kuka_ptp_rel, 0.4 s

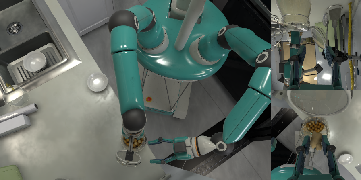R joints -16 35 76 -22 68 15, 574 -128 1033, 13 1 -99, 13 -99 0, 30. L joints -10 38 85 57 43 71, 617 -41 1083, 30 -84 -45, 95 28 10, 52. Torso joints 529. Camera 639 -112 1880, -28 -5 -96, -22 97 1

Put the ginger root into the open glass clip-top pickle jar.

R: PTP_REL {A1 0.05, A2 0.36, A3 -0.48, A4 0.08, A5 0.05, A6 -0.54}
R: GRIP(12.5)
L: PTP_REL {A1 1.41, A2 4.51, A3 1.02, A4 17.07, A5 -1.16, A6 -5.91}
